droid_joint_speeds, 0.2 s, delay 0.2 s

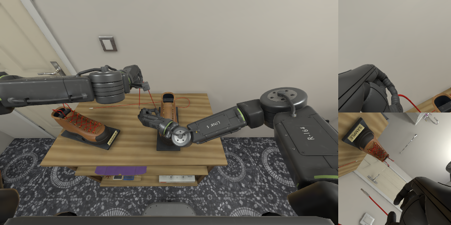R joints 83 24 -118 118 -40 -52 30, 483 93 311, 96 26 -3, -26 97 0, 7, tips 14 26 90, 15 53 92, 5 37 62, -9 34 55, -17 33 50. L joints 100 50 -97 131 31 -74 101, 532 107 415, 44 -20 -88, -90 -10 -42, 0, tips 15 -34 89, 16 -45 91, 5 -37 54, -8 -35 48, -18 -35 44. Torso joints 848. Base. Head 0 50. Camera 131 1 714, 64 0 -77, 0 -100 0

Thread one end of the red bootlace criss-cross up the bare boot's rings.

[-0.01, -0.03, 0.01, -0.07, 0.00, 0.03, 0.02, 0.91, 0.000, 0.000, 0.000, 0.000, 0.000, 0.000, 0.000, 0.000, 0.000, 0.000, 0.000, 0.000, 0.000, 0.000, 0.000, 0.16, -0.05, -0.15, -0.01, 0.04, 0.03, 0.10, 1.00, 0.000, 0.000, 0.000, 0.000, 0.000, 0.000, 0.000, 0.000, 0.000, 0.000, 0.000, 0.000, 0.000, 0.000, 0.000, 0.000, 0.000, 0.000, 0.00, 0.00, 0.00]
